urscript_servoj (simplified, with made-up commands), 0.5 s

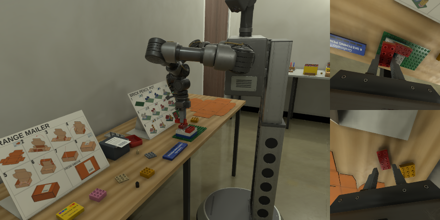R joints 91 40 -126 85 -55 4 37, 543 -381 58, 1 0 -100, 99 15 1, 39. L joints 98 3 -121 121 -59 -7 15, 364 68 118, -3 1 -100, -15 -99 0, 30. Torso joints 762. Base. Camera 79 1378 633, 27 -91 -32, -96 -28 -3
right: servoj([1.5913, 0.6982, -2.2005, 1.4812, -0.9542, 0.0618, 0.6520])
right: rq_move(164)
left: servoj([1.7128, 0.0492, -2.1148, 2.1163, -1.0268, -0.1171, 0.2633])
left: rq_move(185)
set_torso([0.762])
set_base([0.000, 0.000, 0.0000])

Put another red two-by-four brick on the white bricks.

right: servoj([1.5912, 0.6971, -2.2001, 1.4800, -0.9542, 0.0628, 0.6525])
left: servoj([1.6624, 0.0280, -2.1470, 2.0706, -1.0135, -0.1547, 0.1125])
left: rq_move(254)
set_base([0.000, 0.000, 0.0005])
